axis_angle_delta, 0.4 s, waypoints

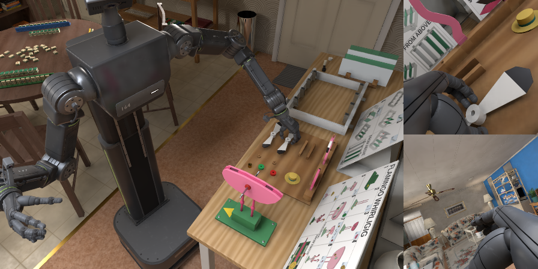R 345 -408 385, 67 70 -24, 73 -58 35, 81, tips 13 -10 103, 18 89 104, 3 90 105, -11 90 102, -24 88 86. L 423 501 22, 0 0 -100, -98 -22 0, 36, tips 12 -15 104, 20 -63 105, 5 -64 106, -8 -34 55, -18 -33 50. Base. Camera 868 -386 981, -54 47 -70, 69 73 -4

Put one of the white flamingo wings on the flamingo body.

right position: 0.0 -0.1 0.0; rotation: 0.24 -0.97 -0.08 0.1
left position: 0.0 0.0 0.0; gripper: 2.4; thumb: 0.0 -0.6 0.0; index: 0.0 0.6 0.0; middle: 0.0 0.8 0.0; ring: 0.0 0.0 0.0; little: 0.0 0.0 -0.1
base: 0.0 -0.1 0.0
